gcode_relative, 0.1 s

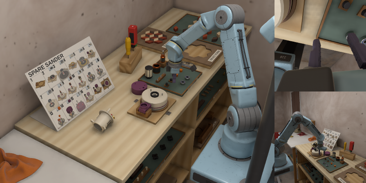R 475 -186 910, 0 0 -100, 51 -86 0, 48. Base. Camera -183 1172 1948, 44 -67 -60, -84 -54 -1

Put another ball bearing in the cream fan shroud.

G91 G1 X-3.6 Y-20.6 Z-7.2
